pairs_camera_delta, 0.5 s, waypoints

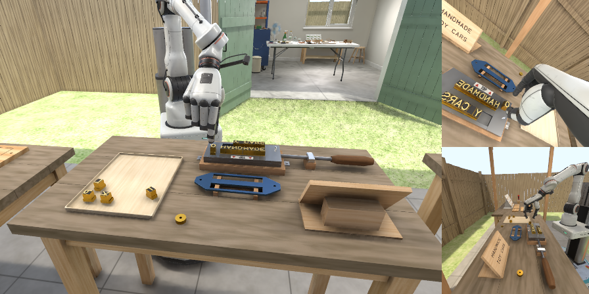R -25 -43 770, 0 89 45, -14 45 -88, 21, tips 21 37 176, 22 96 178, 9 62 103, -14 58 92, -31 56 82. Base. Camera 1294, -1 -88 -47

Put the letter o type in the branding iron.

position x=+0 y=+4 z=+5 rotation rx=-2.0 ry=-0.5 rz=+0.0 grip=+1 thumb thumb_x=+0 thumb_y=+0 thumb_z=+0 index index_x=+0 index_y=+0 index_z=+0 middle middle_x=+0 middle_y=+0 middle_z=+2 ring ring_x=+0 ring_y=-1 ring_z=+1 little little_x=+1 little_y=-1 little_z=+3 | base forward=+0 left=+0 turn_left=+0.0
